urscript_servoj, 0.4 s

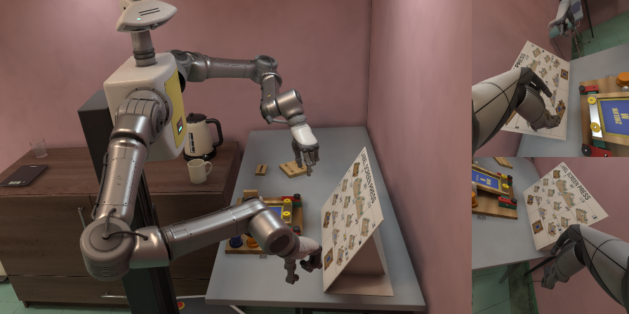R joints -9 70 -7 121 75 -51 -18, 465 -442 151, 0 0 -100, 74 67 0, 17, tips 16 27 122, 17 75 123, 7 47 80, -11 43 71. L joints 65 45 -80 124 50 -51 34, 522 -16 226, 0 0 -100, -40 92 0, 30, tips 13 -19 134, 17 -82 135, 7 -47 80, -11 -43 71. Torso joints 910. Base. Camera 399 -1259 922, -7 89 -45, 99 3 -11
servoj([-0.1654, 1.2160, -0.1162, 2.1084, 1.3112, -0.8941, -0.3162]) # right
rq_move(213) # right
set_thumb([0.016, 0.027, 0.122]) # right
set_index([0.017, 0.075, 0.123]) # right
set_middle([0.007, 0.047, 0.080]) # right
set_ring([-0.011, 0.043, 0.071]) # right
servoj([1.1378, 0.7904, -1.3921, 2.1683, 0.8692, -0.8890, 0.5968]) # left
rq_move(182) # left
set_thumb([0.013, -0.019, 0.134]) # left
set_index([0.017, -0.082, 0.135]) # left
set_middle([0.007, -0.047, 0.080]) # left
set_ring([-0.011, -0.043, 0.071]) # left
set_torso([0.910])
set_base([0.000, 0.000, 0.0000])

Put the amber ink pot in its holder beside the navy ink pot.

servoj([-0.1667, 1.2166, -0.1150, 2.1084, 1.3124, -0.8936, -0.3172]) # right
set_thumb([0.016, 0.028, 0.122]) # right
servoj([1.2185, 0.8679, -1.3703, 2.0839, 1.0857, -0.8153, 0.4256]) # left
set_middle([0.007, -0.047, 0.079]) # left
set_base([0.000, 0.000, 0.0001])
